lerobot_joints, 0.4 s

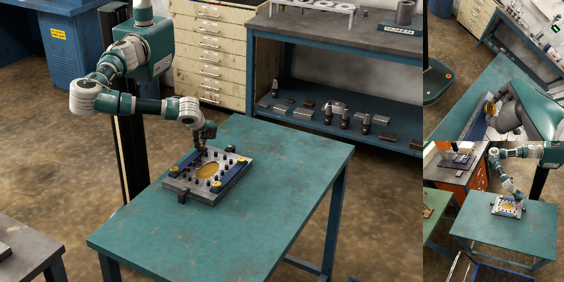R joints 99 75 -110 110 -57 62 112, 418 -228 57, -1 -1 -100, -2 100 -1, 11, tips 13 28 124, 15 64 126, 6 45 62, -11 43 56, -22 42 51. Torso joints 649. Base. Camera 1163 -1477 993, -41 74 -53, 88 48 -3
{"j1.pos": 99.1, "j2.pos": 75.1, "j3.pos": -110.2, "j4.pos": 110.1, "j5.pos": -57.4, "j6.pos": 61.5, "j7.pos": 111.6, "grip.pos": 11, "thumb_x.pos": 13.0, "thumb_y.pos": 28.4, "thumb_z.pos": 123.9, "index_x.pos": 15.4, "index_y.pos": 63.5, "index_z.pos": 125.5, "middle_x.pos": 6.1, "middle_y.pos": 44.9, "middle_z.pos": 62.4, "ring_x.pos": -10.6, "ring_y.pos": 43.3, "ring_z.pos": 55.6, "little_x.pos": -22.3, "little_y.pos": 42.0, "little_z.pos": 51.0, "t1.pos": 649.5, "forward.pos": 0.0, "left.pos": 0.0, "turn_left.pos": 0.0}

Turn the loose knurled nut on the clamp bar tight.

{"j1.pos": 100.1, "j2.pos": 85.5, "j3.pos": -111.2, "j4.pos": 124.9, "j5.pos": -86.6, "j6.pos": 44.4, "j7.pos": 164.5, "grip.pos": 0, "thumb_x.pos": 18.1, "thumb_y.pos": 45.0, "thumb_z.pos": 119.0, "index_x.pos": 18.1, "index_y.pos": 46.1, "index_z.pos": 119.6, "middle_x.pos": 6.0, "middle_y.pos": 44.9, "middle_z.pos": 62.4, "ring_x.pos": -10.8, "ring_y.pos": 43.7, "ring_z.pos": 55.3, "little_x.pos": -21.9, "little_y.pos": 42.0, "little_z.pos": 51.1, "t1.pos": 649.5, "forward.pos": -0.2, "left.pos": 0.0, "turn_left.pos": 0.0}
